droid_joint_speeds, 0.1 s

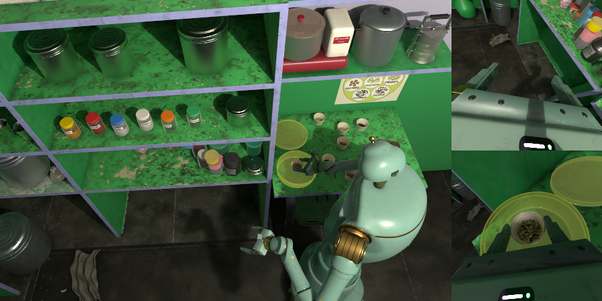R joints -14 35 -23 114 -9 -52 -106, 404 -285 85, 83 -8 -56, -10 -99 -2, 69. L joints -5 42 -23 126 15 -67 -113, 435 273 173, 82 0 -58, 0 -100 0, 110. Torso joints 509. Base. Camera 146 817 1800, 32 -48 -82, -87 -49 -6

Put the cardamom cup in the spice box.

[0.05, -0.09, -0.05, -0.24, -0.20, 0.18, 0.06, 0.43, 0.00, 0.00, 0.00, 0.00, 0.00, 0.01, 0.00, 0.00, 0.000, 0.000, 0.000, 0.00]
